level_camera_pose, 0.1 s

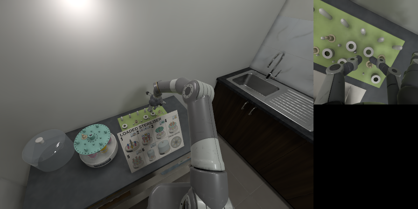R -32 800 751, -18 97 15, 66 1 75, 20, tips 0 -22 176, 30 124 157, 0 21 178, -30 124 157. Base. Camera 906, 0 70 71, 100 0 0
R492700438482597515566501575020t500500500i500500500m500500500r500500500 B500500500

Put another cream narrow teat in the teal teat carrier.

R501704444482597518570500571021
